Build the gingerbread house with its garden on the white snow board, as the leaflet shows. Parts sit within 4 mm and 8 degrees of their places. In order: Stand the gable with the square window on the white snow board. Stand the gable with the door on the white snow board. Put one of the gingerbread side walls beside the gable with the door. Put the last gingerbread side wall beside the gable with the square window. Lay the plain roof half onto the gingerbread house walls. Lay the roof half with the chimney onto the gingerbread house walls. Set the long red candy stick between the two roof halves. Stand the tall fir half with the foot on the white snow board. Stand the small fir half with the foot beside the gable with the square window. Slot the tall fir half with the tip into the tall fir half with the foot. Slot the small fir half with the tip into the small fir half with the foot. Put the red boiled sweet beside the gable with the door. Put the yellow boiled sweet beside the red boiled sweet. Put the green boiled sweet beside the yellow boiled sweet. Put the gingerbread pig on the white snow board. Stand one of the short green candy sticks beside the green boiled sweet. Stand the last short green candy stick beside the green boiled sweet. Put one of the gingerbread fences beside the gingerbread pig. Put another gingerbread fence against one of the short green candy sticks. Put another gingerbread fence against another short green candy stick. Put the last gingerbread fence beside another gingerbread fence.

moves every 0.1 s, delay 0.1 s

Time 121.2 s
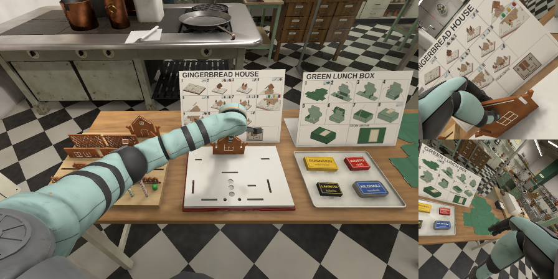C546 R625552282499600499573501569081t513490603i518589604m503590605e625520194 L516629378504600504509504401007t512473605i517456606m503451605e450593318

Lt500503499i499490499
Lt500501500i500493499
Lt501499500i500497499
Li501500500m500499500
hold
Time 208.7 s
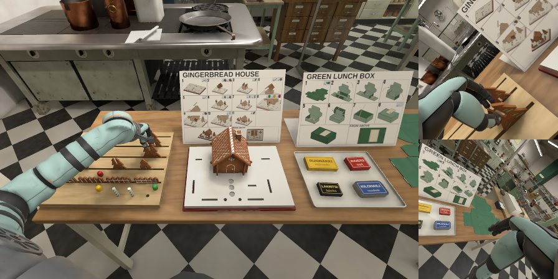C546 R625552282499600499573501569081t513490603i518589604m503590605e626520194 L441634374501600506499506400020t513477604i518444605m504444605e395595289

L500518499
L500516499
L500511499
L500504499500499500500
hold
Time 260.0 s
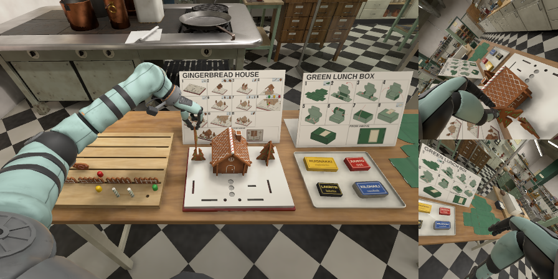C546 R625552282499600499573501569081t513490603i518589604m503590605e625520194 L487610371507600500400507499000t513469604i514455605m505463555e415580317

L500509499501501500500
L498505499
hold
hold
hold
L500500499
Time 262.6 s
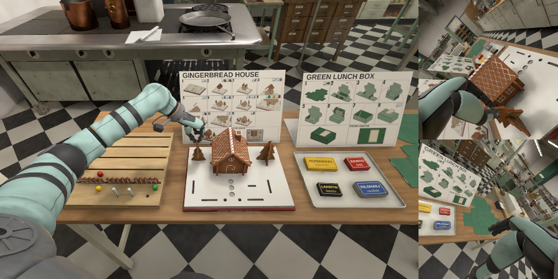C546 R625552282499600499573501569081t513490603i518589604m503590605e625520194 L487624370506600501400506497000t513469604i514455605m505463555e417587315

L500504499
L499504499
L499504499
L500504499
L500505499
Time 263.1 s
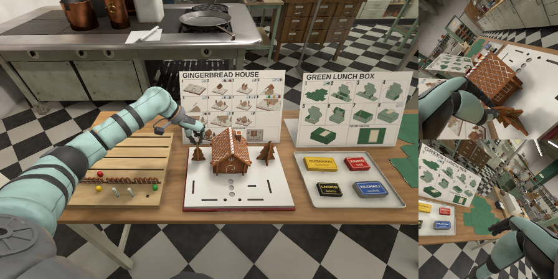C546 R625552282499600499573501569081t513490603i518589604m503590605e625520194 L488627370506600501400506497000t513469604i514455605m505463555e418588314

L500505499500500501500
L500504499
L500503499
L499504499
L499504499
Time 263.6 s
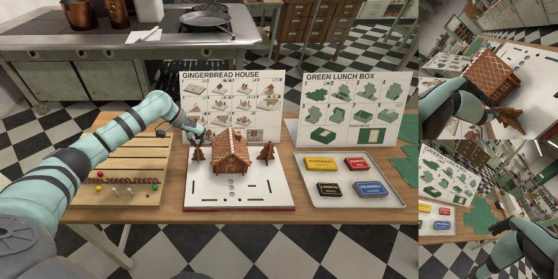C546 R625552282499600499573501569081t513490603i518589604m503590605e625520194 L488631370505600501400505497000t513469604i514455605m505463555e419589314

L500504499
L500503499500500501500
L500501499
hold
hold
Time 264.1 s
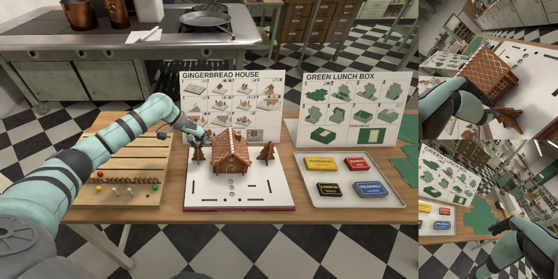C546 R625552282499600499573501569081t513490603i518589604m503590605e625520194 L488633370504600501400504497000t513469604i514455605m505463555e419590314

Lt501495498i501504499m500500499
Lt500498500i500501500m500500499
Lt500501500i500499500m500500501
Lt500502500m500500501
Lt500502500i500498500
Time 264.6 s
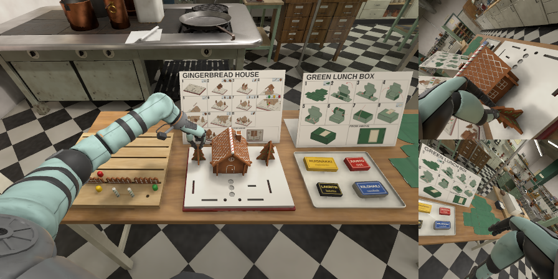C546 R625552282499600499573501569081t513490603i518589604m503590605e625520194 L488633370504600501400504497000t513470605i514453606m505463555e419590314

Lt500503500i499497500
Lt500504500i499496500
Lt500504500
hold
Lt501500500i500498500m500500502
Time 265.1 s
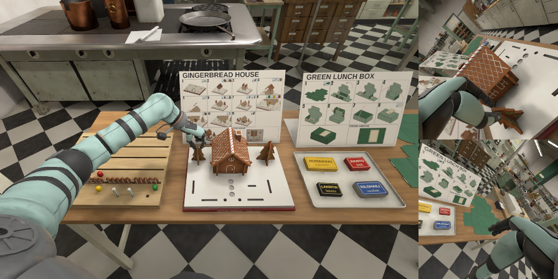C546 R625552282499600499573501569081t513490603i518589604m503590605e625520194 L488633370504600501400504497006t512475605i513449606m505463556e419590314

Lt500499500m500501504
Lt500499500m500501504
Lm500500504
Lm500500502
Lm500500502
L499497500t500503500i500497500
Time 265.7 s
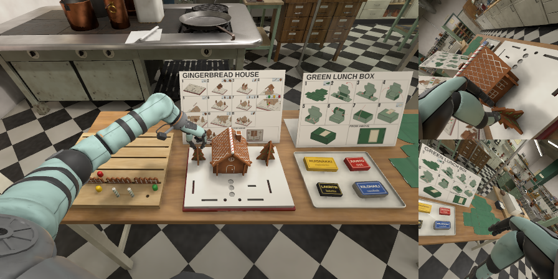C546 R625552282499600499573501569081t513490603i518589604m503590605e625520194 L488633370504600501400504497006t513474605i513448606m506464561e419590314

L499490500t500508500i500492500
L497483499
L489484496502501500500
L477489494503502499500
L463497491505502499500
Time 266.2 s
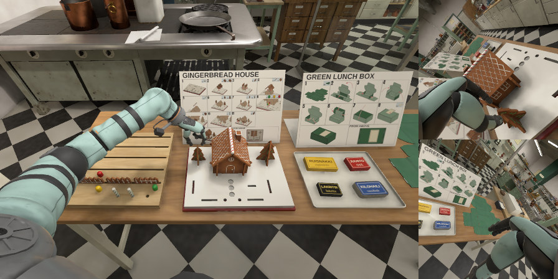C546 R625552282499600499573501569081t513490603i518589604m503590605e625520194 L484627370504600503400504498017t513481605i513440606m506464562e413587312

L453503489507503500500e467504475
L448506488508504500500
L446507488508504500500
L447507488508503501500
L447507489508503501500
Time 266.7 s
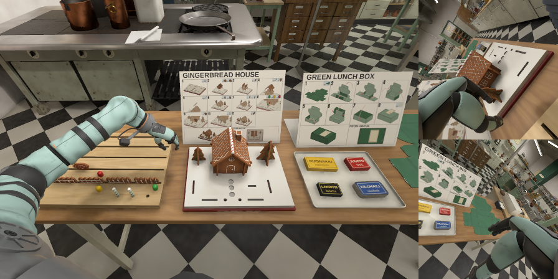C546 R625552282499600499573501569081t513490603i518589604m503590605e626520194 L458630364506598517400505504017t513481605i513440606m506464562e395588296

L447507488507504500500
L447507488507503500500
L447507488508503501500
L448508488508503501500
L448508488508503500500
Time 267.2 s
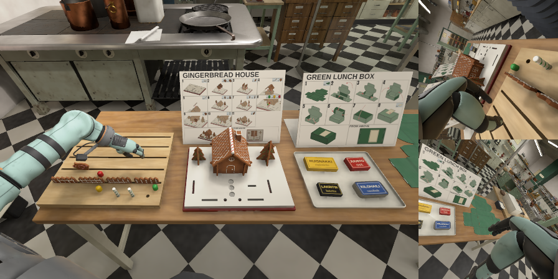C546 R625552282499600499573501569081t513490603i518589604m503590605e626520194 L429634358507595532401503511017t513482605i513440606m506464562e384587279

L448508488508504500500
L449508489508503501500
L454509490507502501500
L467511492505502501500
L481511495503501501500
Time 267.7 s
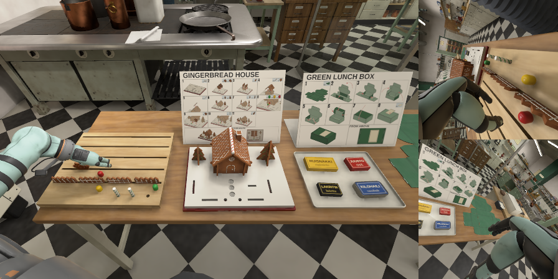C546 R625552282499600499573501569081t513490603i518589604m503590605e626520194 L402639353509589545402501517017t513482605i513440606m506464562e382589269

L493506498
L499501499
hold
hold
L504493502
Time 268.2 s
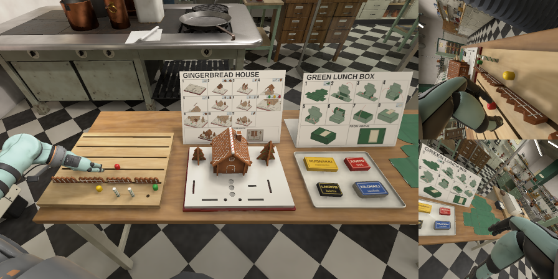C546 R625552282499600499573501569081t513490603i518589604m503590605e626520194 L399642352509588546402500518017t513482605i513440606m506464562e382590269

L510489506
L520492512
L527497517
L525502516
L518508510
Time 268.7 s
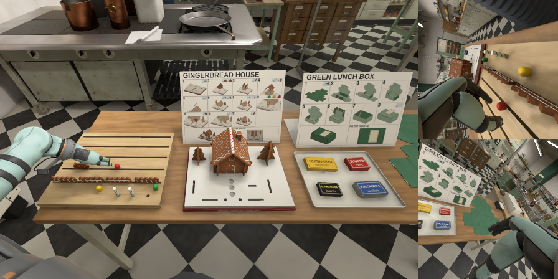C546 R625552282500600499573501569081t513490603i518589604m503590605e626520195 L408639359508588546402500518017t513482605i513440606m506464562e384591275

L509512504
L502513501
L500513499
L500510498
L500505498
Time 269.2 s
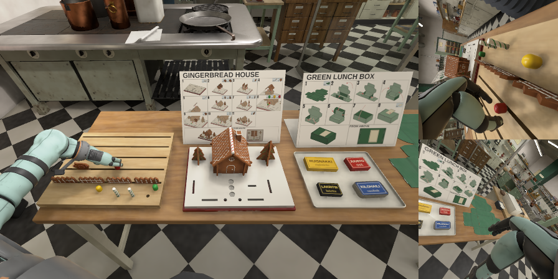C546 R625552282500600499573501569081t513490603i518589604m503590605e626520194 L411647361509588546402500518017t513482605i513440606m506464562e388595277

hold
hold
Lt500496500i499504500
Lt500494500i499506500
Li500506500
Lt500495500i501507500
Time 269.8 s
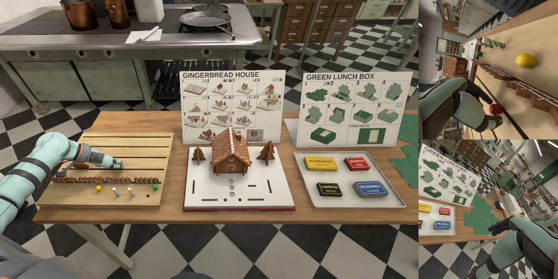C546 R625552282499600499573501569081t513490603i518589604m503590605e626520194 L411648361509588546402500518011t513478605i512444606m506464562e388595277

Lt500496500i501507500
Lt500496500i501507500
Lt500497499i500504498
Lt501492498i501508497m500500498
Lt501488496i501510496m500500497
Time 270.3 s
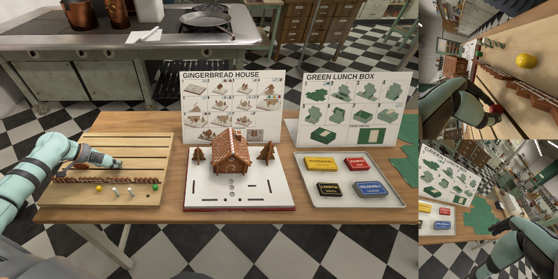C546 R625552282499600499573501569081t513490603i518589604m503590605e626520194 L411648361508588546402500518007t513476605i513449606m506464562e388595277

hold
Lt501487496i502511496m500500497
Li502512496
Lt501488497m500500497
hold
L500495499
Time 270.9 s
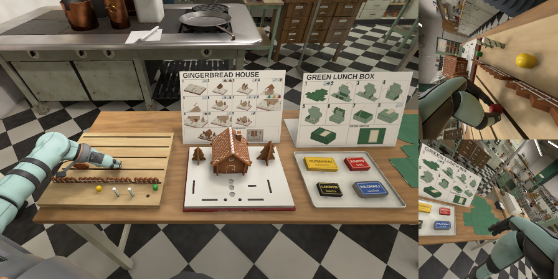C546 R625552282499600499573501569081t513490603i518589604m503590605e626520194 L411648361509588546402500518006t513475604i513449605m506463557e388595277

L501490499m500500498
L505479498
L512470495
L526471489500499500500m500499498
L540477484500498499500
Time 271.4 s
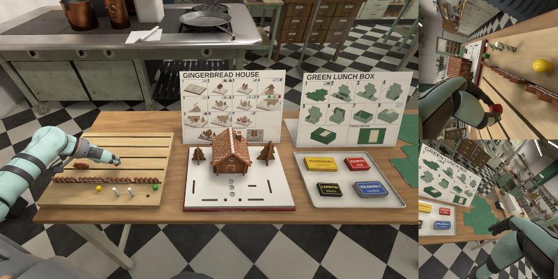C546 R625552282500600499573501569081t513490603i518589604m503590605e626520194 L415638359508588546402500517006t513475605i513449605m506463555e384591273

L547486481500498499500
L550494479500498499500
L551497479500498499500
L550498480500498499500e507511499
L550499480500498499500e510514501
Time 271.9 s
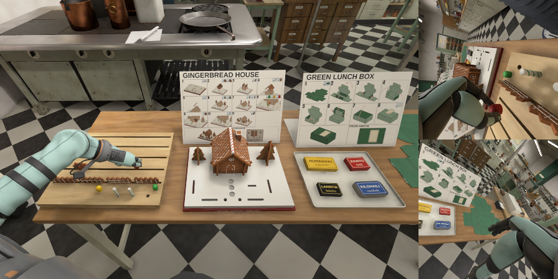C546 R625552282499600499573501569081t513490603i518589604m503590605e626520195 L442634349505588547401499513006t513474605i513449605m506462553e384593270

L551499480500498499500e512516504
L551498481500497499500e516518508
L551499482500497499500e520521510
L551498485500498499500e527523512
L552498488500498500500e533525515
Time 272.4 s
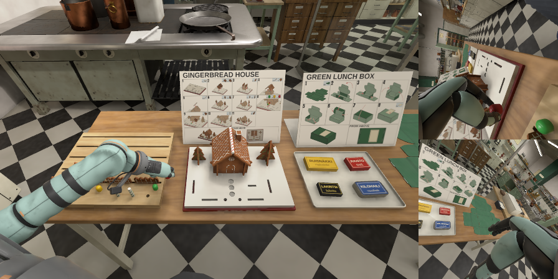C546 R625552282499600499573501569081t513490603i518589604m503590605e626520194 L470634339503588547400500507006t513474605i513449605m506462553e395604275

L553499492500498500500e539525518
L553499497500498499500e543523519
L552498504500497499500e546518521
L550499510500497499500e548514522
L547502514500498500500e546510519
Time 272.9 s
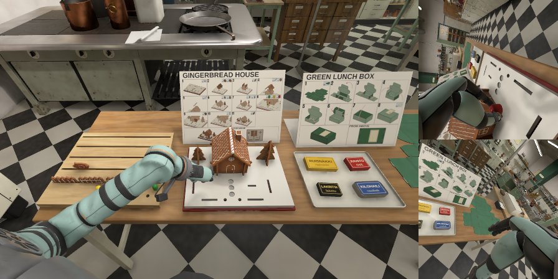C546 R625552282499600499573501569081t513490603i518589604m503590605e625520194 L499634339501588547400500502006t513474605i513449605m506462553e419615286

L542506515500498500500
L531513511
L520520507501499499500
L508517504
L500512501
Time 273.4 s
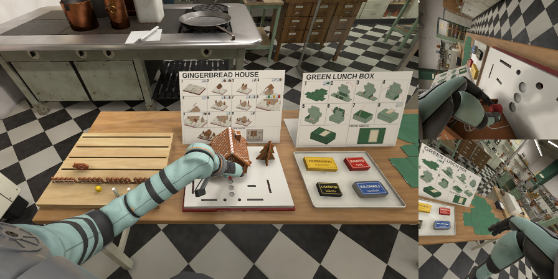C546 R625552282499600499573501569081t513490603i518589604m503590605e625520194 L517641345500588547400500499006t513474605i513449605m506462553e433618290

hold
L498501500
L498500500
hold
hold
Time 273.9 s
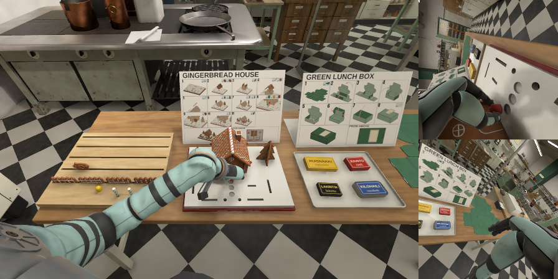C546 R625552282499600499573501569081t513490603i518589604m503590605e625520194 L517644346500588547400500499006t512474605i513449605m506462553e433618289

hold
hold
L498499499
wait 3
L499500500
L499502500
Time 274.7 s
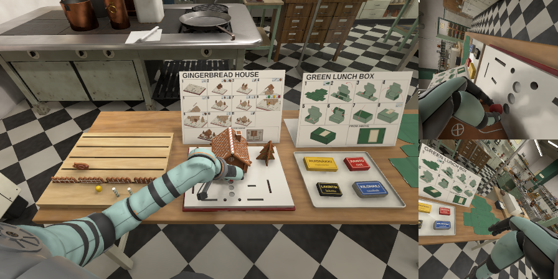C546 R625552282499600499573501569081t513490603i518589604m503590605e625520194 L517644346500588547400501499006t513474605i513449605m506462553e433618289

L499504500500500501500
L499504500
L499504499
L499504499t503488497i502511497
L499504499501500500500
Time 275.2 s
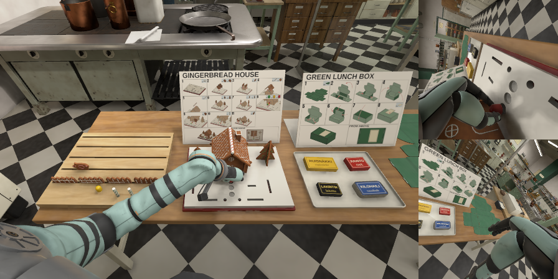C546 R625552282499600499573501569081t513490603i518589604m503590605e625520194 L517647346499588547400500499006t513474605i513449605m506462553e433618289

L499504499
L498503499
L499501500
hold
hold
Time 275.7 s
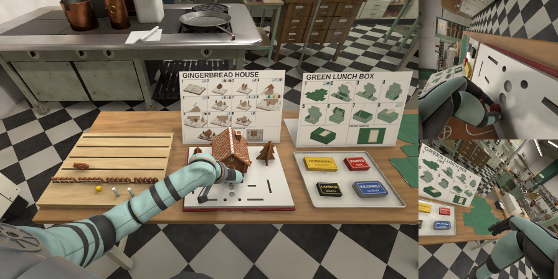C546 R625552282499600499573501569081t513490603i518589604m503590605e625520194 L517649346499588548400499499006t514474605i513449606m506462553e433619288

Lt500489497i501510497
Lt500495499i500505499
Lt500501500i500499500
hold
Lt500502500i500498500
Lt501502500i500498500
Lt501504500i500496500
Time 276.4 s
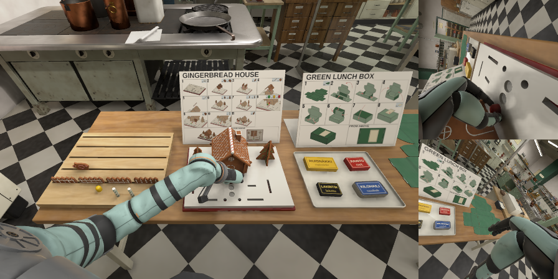C546 R625552282499600499573501569081t513490603i518589604m503590605e625520194 L517649346499588548400499499010t513477605i513447606m506462553e433619288

Lt501504500i500495500
Li500495500
Lt501503500
hold
hold
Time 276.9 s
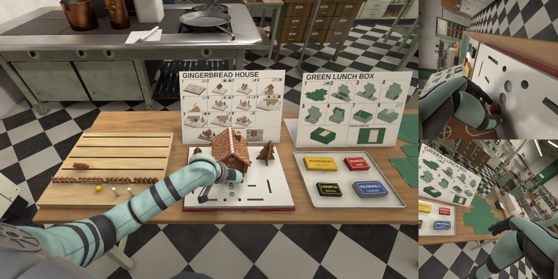C546 R625552282499600499573501569081t513490603i518589604m503590605e625520194 L517649346499588548400499499016t514481605i513442606m506462553e433619288

hold
L498490499t500505499i500494499m500501503
L497482499m500500505
L490481499500501500500t499501500i500498500m500500505
L480484499t499498500i500501500m500500505
L466489498500501500500m499500504e471495495
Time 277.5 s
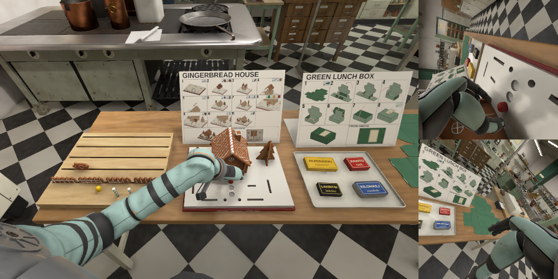C546 R625552282499600499573501569081t513490603i518589604m503590605e625520194 L514642345499588548400499500022t514485604i513437605m506463558e429617289

L454494497500502500500m499500503e461493490
L450496496500503500500i500501500m500500502e456489488
L449496496499503500500e456484487
L449496497499502500500e457481485
L449496497500502500500e458478484
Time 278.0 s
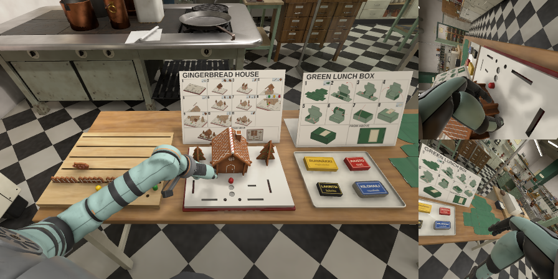C546 R625552282499600499573501569081t513490603i518589604m503590605e626520194 L490639344502588547400500504019t513483604i513439605m505463562e406610282

L449496497500502500500e460476483
L449496497500502500500e463474482
L450496496500503500500e466473480
L450495496e470473480
L450495496499502500500e474474479
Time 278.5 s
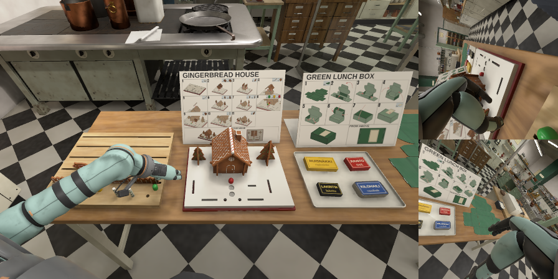C546 R625552282499600499573501569081t513490603i518589604m503590605e626520194 L462638342504588547400500509019t513483604i513439605m505463562e386595271

L450496496499503500500e479476479
L449496497e483479479
L450496497500502501500e487483479
L450497496500503501500
L450497496500502500500
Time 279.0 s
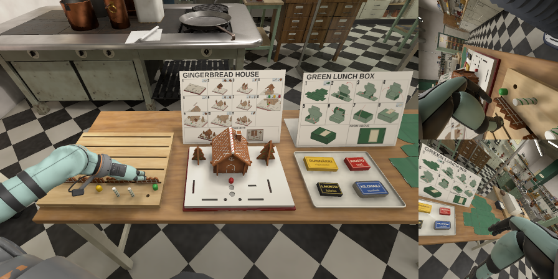C546 R625552282499600499573501569081t513490603i518589604m503590605e626520194 L434636340506588547401500513019t513483604i513439605m505463562e377584259

L451498497500502500500
L453500497
L457505497499502501500
L462509497
L474513498500501500500
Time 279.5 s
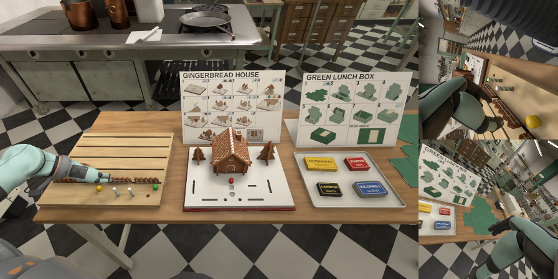C546 R625552282499600499573501569081t513490603i518589604m503590605e626520195 L409636338509588546402500518019t513483604i513439605m505463562e376582254

L487515498
L495509498
hold
hold
hold
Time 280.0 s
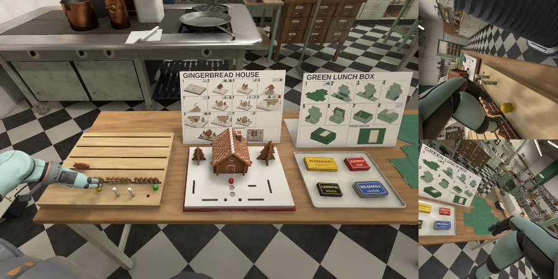C546 R625552282499600499573501569081t513490603i518589604m503590605e626520194 L403641337509588546402501518019t513483604i513439605m505463562e377585254

hold
L501499500
hold
L501499500
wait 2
L500504499
L500511499
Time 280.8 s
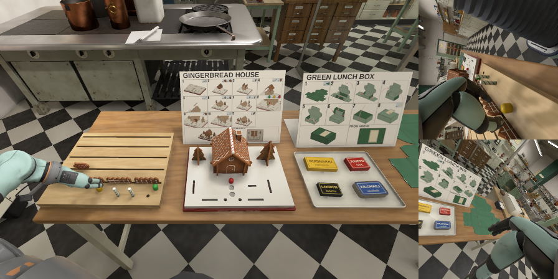C546 R625552282499600499573501569081t513490603i518589604m503590605e626520195 L403642338509588546402501518019t513483604i513439605m505463562e377586254

L500513500500500501500
L500511500
L500506499
hold
hold
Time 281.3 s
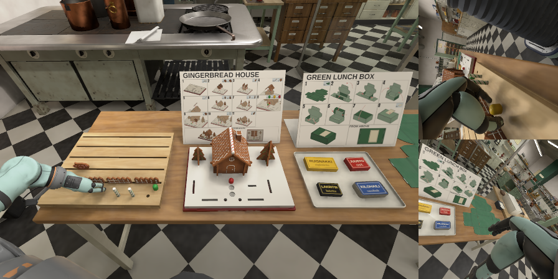C546 R625552282499600499573501569081t513490603i518589604m503590605e626520194 L403648337508588546402500518019t513483604i513439605m505463562e379589255

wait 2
Lt500496500i500504500
hold
Li500504500
Lt500496500i500505500
hold
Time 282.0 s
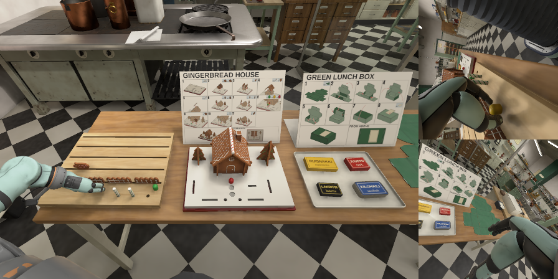C546 R625552282499600499573501569081t513490603i518589604m503590605e626520194 L403648337508588546402500518013t513479604i513443605m506463562e379589255

Lt500496500i500505500
Lt499497500i500505500
Lt499497500i500505500
Lt500499499i500502499
Lt501494499i501506498m500500499
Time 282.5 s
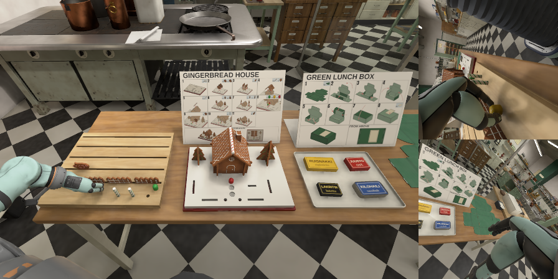C546 R625552282499600499573501569081t513490603i518589604m503590605e626520195 L403648337508588546402500518008t513476605i513448606m506463562e379589255

Lt501490497i501509496m500500497
Li501508497
Lt501490497i501509497m500500497
Lm500500497
Li502510497
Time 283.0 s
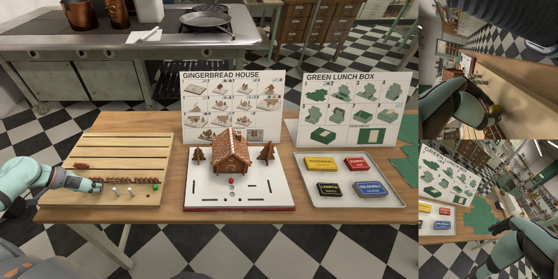C546 R625552282499600499573501569081t513490603i518589604m503590605e626520195 L403648337508588546402500518006t513475604i513449605m506463559e379589255

Lt501490497m500500497
hold
L500497500m500500498
L500494500m500500498
L501485499
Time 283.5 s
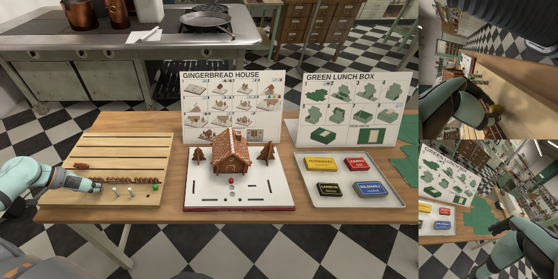C546 R625552282499600499573501569081t513490603i518589604m503590605e626520195 L403647338508588546402500518006t513474604i514449605m506463555e379588255

L504473499
L512466499m500499499
L523463500500499499500
L535470500500498499500
L545483500500498500500
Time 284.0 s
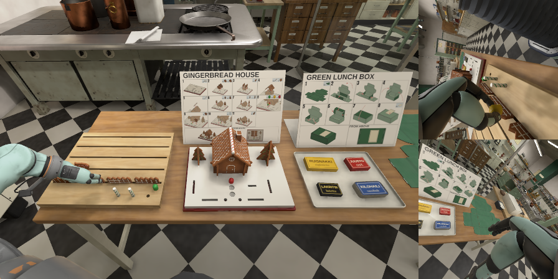C546 R625552282500600499573501569081t513490603i518589604m503590605e626520195 L411632338508588546401500517006t513474604i514449605m506462553e375579254

L550494501500498500500
L551500501500498499500
L551503500500498499500
L551504500500498499500
L551503500500498499500
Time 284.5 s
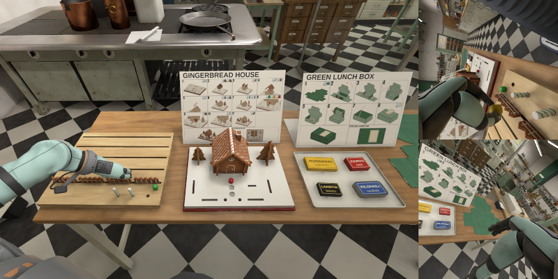C546 R625552282500600499573501569081t513490603i518589604m503590605e626520194 L438631338505589546401499512006t513474604i514449605m506462553e377582263

L551503499500498499500
L551503499501498499500
L552504500501498500500e525530524
L552504500500498500500e531534523
L551503500500498499500e534533522
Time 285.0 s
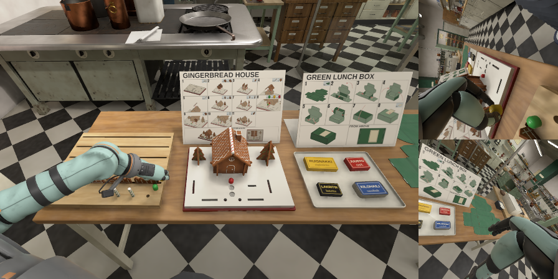C546 R625552282500600499573501569081t513490603i518589604m503590605e626520194 L466634339503588547400499508006t513474604i514449605m506462553e388595277

L551503500500497499500e538532521
L551503499500497500500t502490498e541530519
L551503499500498500500e544526517
L551503499500498500500e546523515
L550503499501498500500e547520513
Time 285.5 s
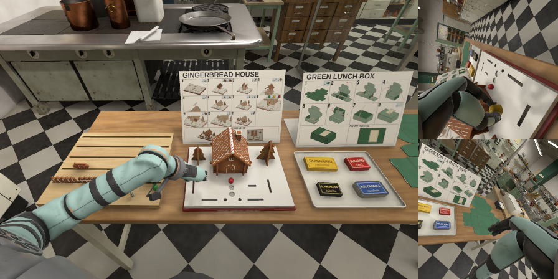C546 R625552282499600499573501569081t513490603i518589604m503590605e625520194 L494636339501589546400500503007t514474604i514449605m506462553e411610287

L549503499501498500500e546517510
L542505499500498499500
L531510499
L517512499
L506511499501500500500
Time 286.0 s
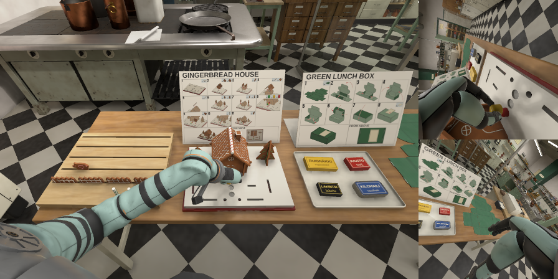C546 R625552282499600499573501569081t513490603i518589604m503590605e625520194 L517641339499589546400500499007t514474604i514449605m506462553e429616290

L500508499
L498503500
hold
hold
hold
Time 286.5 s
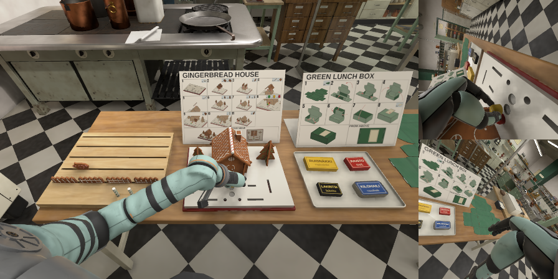C546 R625552282499600499573501569081t513490603i518589604m503590605e625520194 L518644339499588547400499499007t514474604i514449605m506462553e430617290

hold
L498499499
hold
L498498500
hold
hold
